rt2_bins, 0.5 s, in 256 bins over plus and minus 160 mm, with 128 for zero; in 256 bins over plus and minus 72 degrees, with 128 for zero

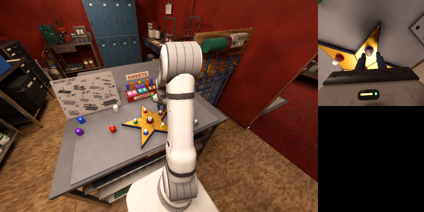R 505 -154 966, 1 0 -100, -74 -67 0, 31. Base. Camera -2 114 1529, 66 -32 -68, -44 -90 0

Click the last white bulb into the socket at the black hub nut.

0 69 63 137 128 128 128 177 128 128 128
